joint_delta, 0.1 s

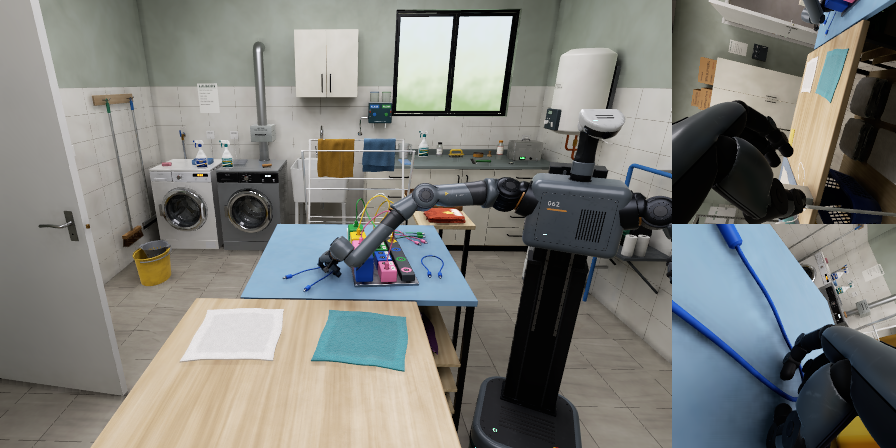R joints 57 81 -116 51 89 -69 95, 295 -814 2, -42 5 -91, -37 -92 12, 13, tips 17 26 106, 26 68 108, 6 44 75, -13 40 67. L joints 23 59 7 107 -79 70 109, 535 204 319, 63 -20 -75, -1 96 -26, 36, tips 17 -21 124, 26 -73 124, 6 -73 124, -15 -73 121. Torso joints 705. Base. Camera 1575 -152 736, -84 -42 -34, -45 89 0

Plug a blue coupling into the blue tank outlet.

R494492500490504504496496t501504500i500496499m500500500r500500498 L505501496500498499503499t500501500i500499500m500501501r500500500 B500500500
